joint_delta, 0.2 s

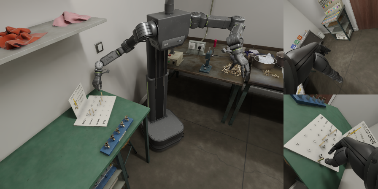R joints -55 3 73 84 88 -50 -59, -86 -582 87, -1 0 -100, 76 -64 0, 8, tips 12 25 105, 13 54 106, 6 36 62, -9 34 55, -18 33 50. L joints 80 60 -87 118 50 -69 64, 523 221 316, 0 0 -100, -100 0 0, 81, tips 13 10 103, 18 -89 104, 3 -90 105, -11 -90 102, -24 -88 86. Torso joints 930. Base. Camera 1047 -675 880, -71 30 -64, 44 90 -6

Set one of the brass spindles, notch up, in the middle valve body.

R513502495480500506482499t500500500i500500500m500500500r500500500l500500500 B500500500
